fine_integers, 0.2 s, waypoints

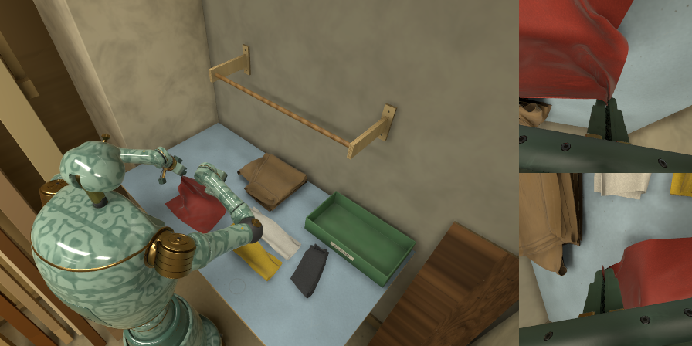R 526 -77 121, 46 -1 -89, -89 0 -46, 2. L 536 161 123, 51 1 -86, 11 99 8, 3. Base. Camera -227 -674 1158, 62 34 -70, 46 -89 -2
52600,-7657,12102,-19577,19580,-4863,198,53586,16090,12261,1766,26055,686,320,0,0,0

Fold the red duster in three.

54246,-7847,10483,-19397,19399,-5126,228,55227,16295,10489,1759,25739,745,272,-5,2,2
